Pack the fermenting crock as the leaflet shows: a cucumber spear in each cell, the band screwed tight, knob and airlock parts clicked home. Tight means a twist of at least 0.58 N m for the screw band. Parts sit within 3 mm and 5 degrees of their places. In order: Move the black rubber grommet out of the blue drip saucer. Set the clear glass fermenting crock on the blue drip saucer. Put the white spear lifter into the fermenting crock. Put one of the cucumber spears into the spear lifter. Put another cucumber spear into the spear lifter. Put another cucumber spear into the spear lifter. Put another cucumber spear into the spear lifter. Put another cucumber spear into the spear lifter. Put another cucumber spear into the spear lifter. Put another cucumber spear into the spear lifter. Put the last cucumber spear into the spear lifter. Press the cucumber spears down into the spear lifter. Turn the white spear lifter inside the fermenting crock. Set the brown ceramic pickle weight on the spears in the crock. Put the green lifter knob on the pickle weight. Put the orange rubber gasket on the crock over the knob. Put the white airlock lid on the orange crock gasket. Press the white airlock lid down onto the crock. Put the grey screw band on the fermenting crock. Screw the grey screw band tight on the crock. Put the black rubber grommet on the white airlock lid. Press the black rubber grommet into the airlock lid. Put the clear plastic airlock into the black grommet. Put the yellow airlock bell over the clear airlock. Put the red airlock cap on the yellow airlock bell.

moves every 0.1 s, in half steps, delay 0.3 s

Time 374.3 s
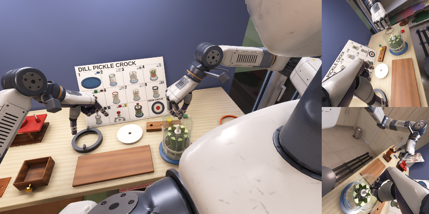C539 R513605366500600500410500457000t514540624i523547624m507549624r490540564l479539557e614568389 L438603356500600500430500428072t516512623i515395624m506456574r490460566l479461560e406588268

Rr500500497l500500498
Rl500501498
Rr500501497l500501498
hold
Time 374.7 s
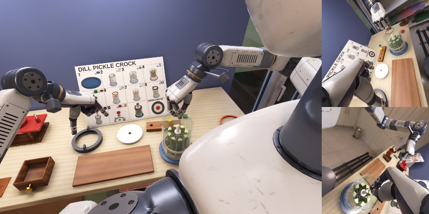C539 R513605366500600500410500457000t514541624i522546624m506548624r490540560l479539555e614568389 L438603356500600500430500428072t516512623i515395624m506456574r490460566l479461560e406588268

Rl500501499
Rr500501499l500501499
hold
Rr499501499l500501499
Rr499501499
Rr499502499
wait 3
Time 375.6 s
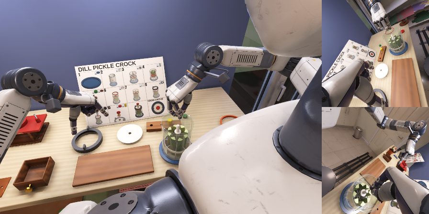C539 R513605366500600500410500457000t514541624i522546624m506548624r490543556l478542551e614568389 L438603356500600500430500428072t516512623i515395624m506456574r490460566l479461560e406588268

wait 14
R514500501i499496498
R533500500t503511496i501502501m500499499r500500501l500499501
R566500500t502495499i502514502m501513501r500499502
R593504498t501479501i502525502m501521502r501496506l501497506
R620512499t500474501i500526500m500524501r500498505l501498505
R632522497t500480501i499516499m500519500r500499504
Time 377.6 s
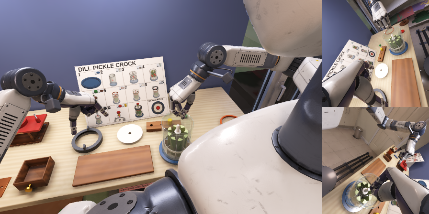C539 R519605366500600500410500457000t515542623i524551626m506551624r490543557l478541552e620568387 L438603356500600500430500428072t516512623i515395624m506456574r490460566l479461560e406588268

R632534497t500491500i499509499r500500502l500500502e632504409
R630546497m500504500r500500502e622500396
R627556496r500500502l501500502e612492387
R624564498r500500502
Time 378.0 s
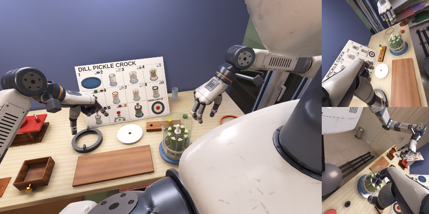C539 R544609366499600501410500457043t515517624i523575625m506576625r490540562l478539557e645570373 L438603356500600501430501428072t516512623i515395624m506456574r490460566l479461560e406588268

R622566497r500500502l501500502
R622566497r500500502l500500501
R622566497l500500501
R620564499
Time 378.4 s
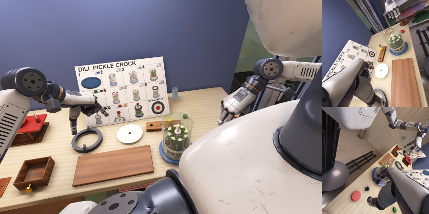C539 R565620365499600500410500457046t515516625i523577625m506577625r490540564l479539558e661569356 L438603356500600501430501428072t516512623i515395624m506456574r490460566l479461560e406588268

R612562499
R597556499
R562546501498498500500
R529538501
